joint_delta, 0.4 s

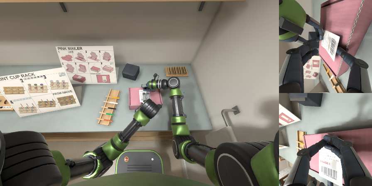R joints -2 9 96 69 -81 91, 583 -39 90, 32 49 -81, 4 -86 -50, 0, tips 0 -5 144, 12 4 146, -12 3 144. L joints -47 1 115 -15 -103 46, 486 -42 114, 85 5 -52, -52 -3 -86, 46, tips 0 36 145, 12 -26 146, -12 -26 147. Torso joints 629. Base. Head 0 58. Camera 102 -1 800, 53 0 -85, 0 -100 0

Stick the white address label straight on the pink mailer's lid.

R500500496500501497500t500502499i500498499m500503501 L479489524499478516494t500493501i500500500m500500500 B500500500
